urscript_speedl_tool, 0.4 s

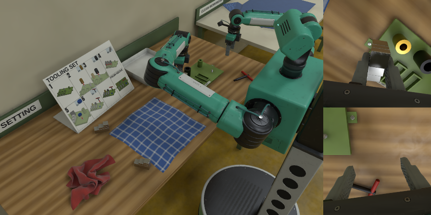R 402 904 1436, 0 100 1, 50 0 87, 77. L 93 904 1214, -1 100 0, 24 0 97, 25. Base. Camera 1023, 0 69 72, 100 1 0

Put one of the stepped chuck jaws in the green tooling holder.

speedl(in_tool([0.000, 0.001, 0.000, 0.00, 0.00, 0.00]), a=5) # right
rq_move(78) # right
speedl(in_tool([-0.159, 0.178, 0.004, 0.01, 0.00, 0.66]), a=5) # left
rq_move(254) # left
set_base([0.000, 0.000, 0.000])
